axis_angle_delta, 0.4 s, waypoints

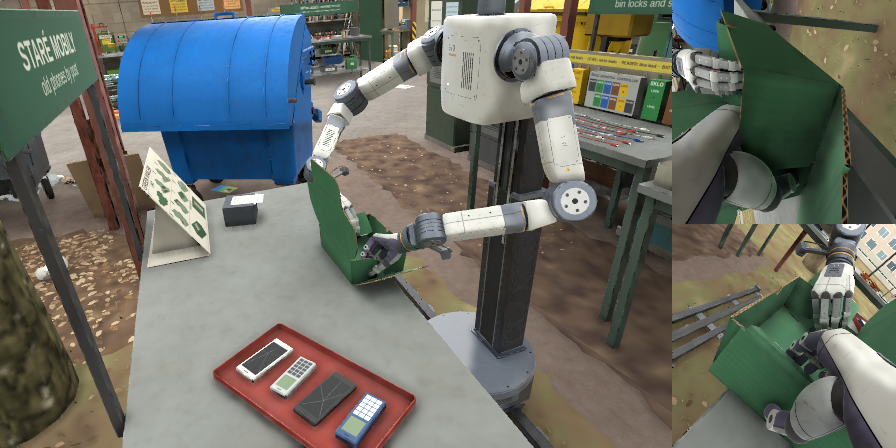R 463 -85 843, -5 21 -98, -26 94 21, 60, tips 16 28 124, 19 104 123, 3 103 124, -13 98 121, -27 92 108. L 476 151 832, 69 -6 -72, 9 100 1, 0, tips 15 -37 124, 20 -49 125, 5 -49 125, -12 -49 121, -27 -49 110. Base. Camera 865 1117 1499, -26 -86 -45, -94 32 -6

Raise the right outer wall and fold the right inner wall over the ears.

right position: -0.2 -0.8 -1.2; rotation: -0.98 -0.12 0.13 4.6; gripper: 4.5; thumb: 0.0 0.1 0.0; index: 0.2 -1.4 0.3; middle: 0.1 -0.5 0.1; ring: 0.0 -0.3 0.1; little: 0.0 0.1 0.0
left position: 0.2 0.1 -0.2; rotation: -0.12 0.37 0.92 0.1; thumb: 0.4 -2.5 -1.1; index: -0.1 1.6 -0.7; middle: 0.0 0.9 -0.5; ring: 0.0 0.1 0.0; little: 0.0 0.0 0.0
base: 0.0 0.0 0.0
